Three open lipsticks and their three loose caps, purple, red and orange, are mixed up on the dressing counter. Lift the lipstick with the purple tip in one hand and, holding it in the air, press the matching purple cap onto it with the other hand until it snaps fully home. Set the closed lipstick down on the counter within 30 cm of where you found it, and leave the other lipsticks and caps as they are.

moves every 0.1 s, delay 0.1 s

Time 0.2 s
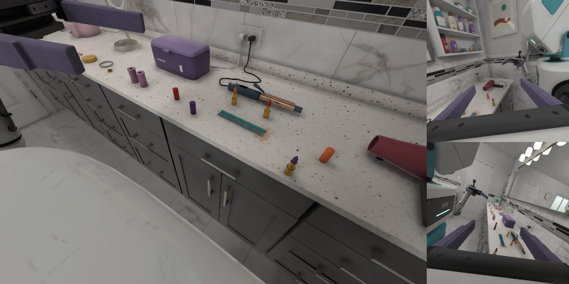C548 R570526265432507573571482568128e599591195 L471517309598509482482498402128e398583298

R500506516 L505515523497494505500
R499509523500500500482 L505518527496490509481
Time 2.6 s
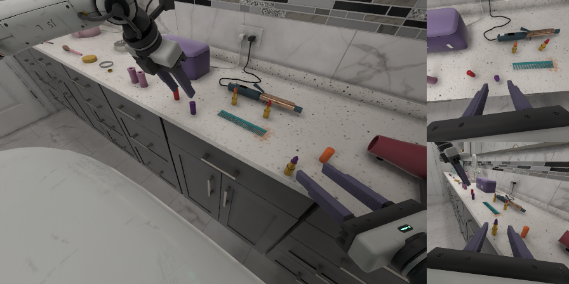C548 R553583302477535591597499525055e564611188 L479574369525589539584500446054e392527315

R499510500499501500500e495500493 L501518504
R500504500e499500498 L500507501
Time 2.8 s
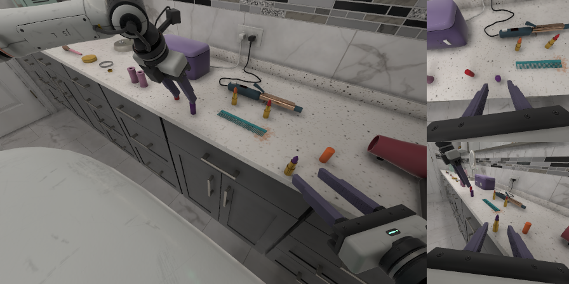C548 R553586302478535591597500523055e561611185 L479580370523589538585500447054e394525316

hold
hold
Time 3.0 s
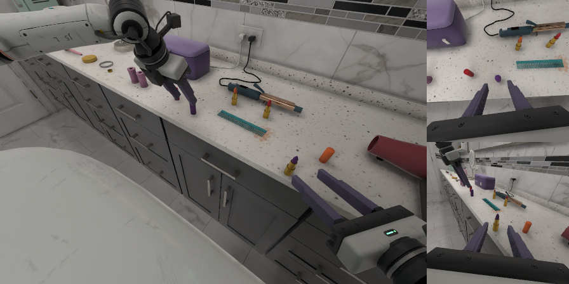C548 R553586302478536591597500524055e561611185 L479581370524589538585500447054e393526316

hold
L501500500
R499502502500500500484 L501502501500500500484
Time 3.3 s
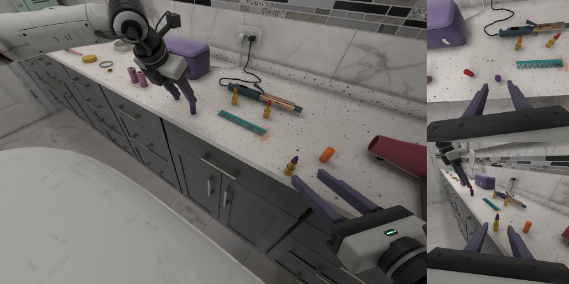C548 R553586302478536591597500524055e561612185 L479581370524589539585500447054e393526316

R497507508 L504508505
R495514514 L507515510
